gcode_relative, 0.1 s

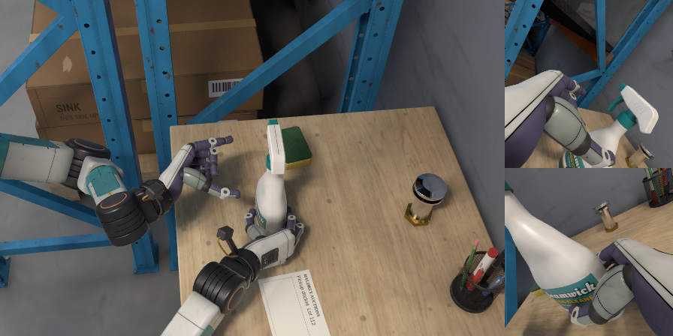R 654 138 960, 9 93 -34, 99 -10 0, 56, tips 15 8 122, 21 77 123, 4 80 123, -12 80 120, -28 81 106. L 571 161 1101, 98 0 -20, -3 -99 -13, 65, tips 15 10 122, 16 -103 119, 6 -36 87, -8 -31 78, -18 -32 71. Camera 493 -521 1987, 10 60 -79, 99 -13 3

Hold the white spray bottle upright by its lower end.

T1 G91 G1 X0.0 Y0.0 Z0.0 A0.0 B0.0 C0.0 S37.0
T1 M100 (thumb) 1.0 8.6 -0.9
T1 M100 (index) 0.0 -4.3 0.0
T1 M100 (middle) 0.0 -3.3 0.0
T1 M100 (ring) 0.0 -1.2 -1.0
T2 G91 G1 X0.0 Y0.0 Z0.0 A0.0 B0.0 C0.0 S65.1
